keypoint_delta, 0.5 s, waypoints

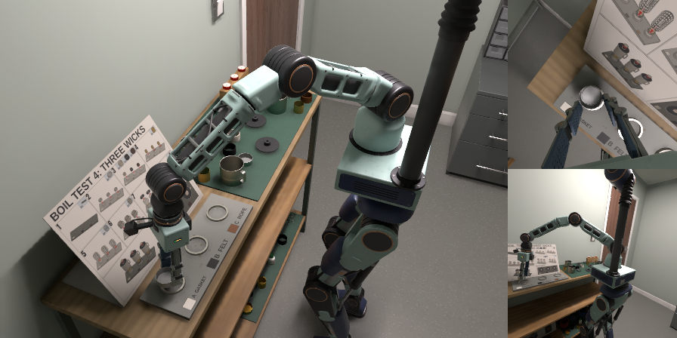R -201 933 665, -7 100 -6, -54 1 84, 48. Base. Camera 1004, 0 67 74, 100 0 0

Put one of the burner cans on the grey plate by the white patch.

R501504501497500505504499495 B500500500
